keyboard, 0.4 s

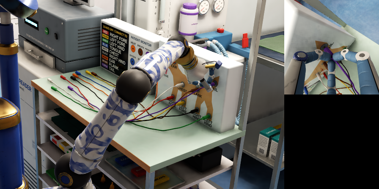R 277 651 1599, 55 71 45, -55 71 -45, 7, tips 0 -11 133, 10 6 132, -11 6 133. Base. Camera 842, 2 40 92, 100 -5 0

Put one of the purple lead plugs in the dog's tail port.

> d3 w2 x7 index -1 -1 0 middle 1 0 0
